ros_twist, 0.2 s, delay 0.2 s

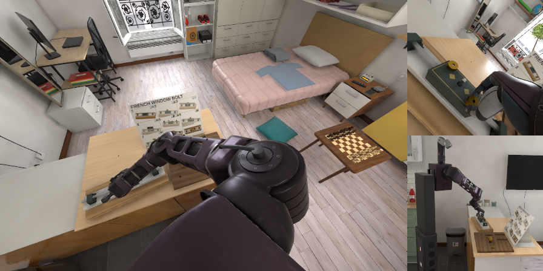R 517 41 111, 0 1 -100, 97 -26 0, 10, tips 12 23 104, 13 53 105, 5 37 56, -8 34 50, -18 33 45. Base. Head -48 55. Camera 101 -54 810, 38 -43 -82, -74 -67 0

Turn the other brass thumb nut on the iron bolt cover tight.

twist: {linear: {x: -0.002, y: 0.001, z: -0.002}, angular: {x: -0.01, y: 0.02, z: -0.09}}
gripper: {position: 0.000}
thumb: {thumb_x: 0.000, thumb_y: 0.000, thumb_z: 0.000}
index: {index_x: 0.000, index_y: 0.000, index_z: 0.000}
middle: {middle_x: 0.000, middle_y: 0.003, middle_z: -0.005}
ring: {ring_x: -0.002, ring_y: 0.002, ring_z: -0.006}
little: {little_x: 0.000, little_y: 0.006, little_z: 0.000}
cmd_vel: {linear: {x: 0.000, y: 0.000}, angular: {z: 0.00}}
head: {pan: 0.00, tilt: 0.00}
